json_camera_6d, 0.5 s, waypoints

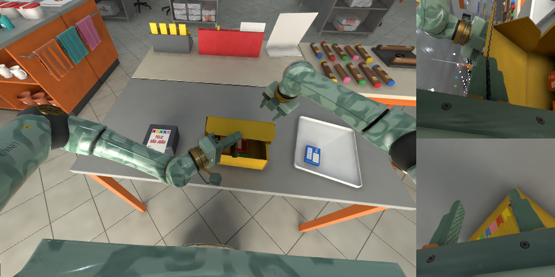R 241 -107 647, -2 28 96, 62 76 -21, 60. L 88 -5 501, 85 -45 27, 1 52 85, 2. Base. Camera 605, 0 -59 -81
{"right": {"position": [0.241, -0.107, 0.647], "rotation": [0.786, -0.589, 0.190, 0.618, 0.757, -0.211], "gripper": 0.060}, "left": {"position": [0.088, -0.005, 0.501], "rotation": [0.528, 0.720, -0.450, 0.010, 0.525, 0.851], "gripper": 0.002}, "base": [0.000, 0.000, 0.000]}

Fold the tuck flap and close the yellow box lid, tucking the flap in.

{"right": {"position": [0.172, -0.099, 0.679], "rotation": [0.222, -0.842, 0.491, 0.975, 0.196, -0.105], "gripper": 0.060}, "left": {"position": [0.089, -0.001, 0.523], "rotation": [0.541, 0.823, -0.173, 0.064, 0.165, 0.984], "gripper": 0.000}, "base": [0.000, 0.000, 0.000]}
